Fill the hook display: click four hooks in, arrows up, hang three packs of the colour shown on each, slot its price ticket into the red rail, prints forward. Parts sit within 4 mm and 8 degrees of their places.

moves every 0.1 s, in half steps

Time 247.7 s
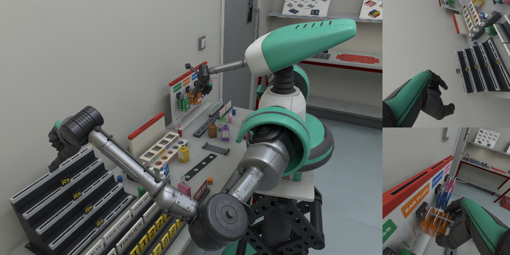C531 R505665633465592519546499589061t515508625i521584626m504584626r488580622l472583610e593605586 L412606397430572496505499400024t515480624i515426626m506457574r490460566l478461559e509612349

R514456491t500487500i500514500m500515500r500520500l500518497
R521442486
R520436470l500505498
R514440455498498499500t500499500
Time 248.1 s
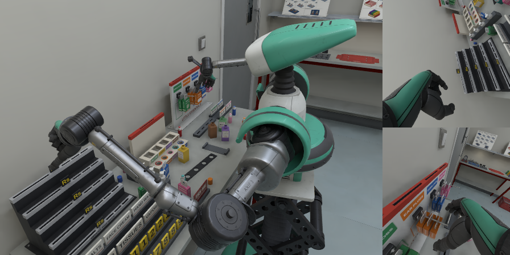C531 R509655630465592519547499588084t515497625i521596625m504596626r488596622l472597606e598606586 L412606397430572496505499400024t515480624i515426626m506457574r490460566l478461559e509612349

R497458435498498496500r500501500
R480480417498498496500
R468500403498498496500
R464510395496496495500
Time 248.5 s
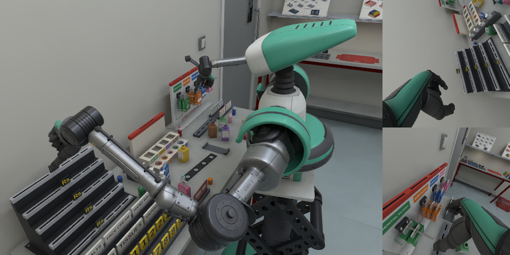C531 R506650611467593517545499589084t515497625i521596625m504596626r487597622l472597606e596605586 L412606397430572496505499400024t515480624i515426626m506457574r490460566l478461559e509612349

R462514391498496493500
R461514393496496495500
R461514393496498495500
R463514394496498495500e417472490
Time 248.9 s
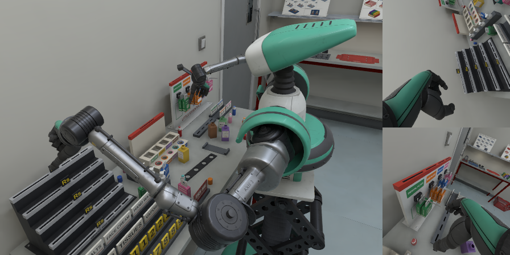C531 R498653589470594515543499590084t515497625i521596625m504596626r487597622l472597606e583600586 L412606397430572496505499400024t515480624i515426626m506457574r490460566l478461559e509612349

R461512393496496495500
R460512394496496495500
R463514394498496496500
R461514395498496496500e408486465
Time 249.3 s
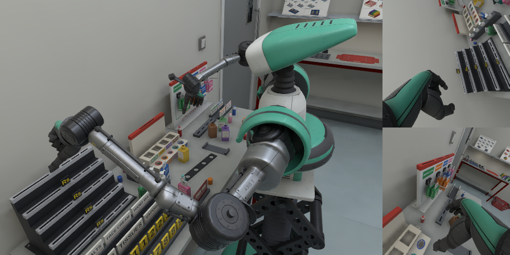C531 R491655569473595513541499591084t515497625i521596625m504596626r487597622l472597606e565596582 L412606397430572496505499400024t515480624i515426626m506457574r490460566l478461559e510612349

R460512394496496495500e405474453
R460512394496496495500e406462441
R463510394498496496500e412462433
R463512394498498496500e417468427
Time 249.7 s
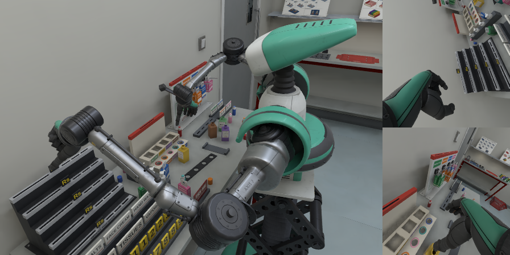C531 R483659543476596511539499592084t515497625i521596625m504596626r487597622l472597606e545589570 L412606397430572496505499400024t515480624i515426626m506457574r490460566l478461559e510612349

R463512394496498495500e422480424
R460512394496496495500e426492419
R460514394496496495500e434490412
R461514395497496498500e441496410
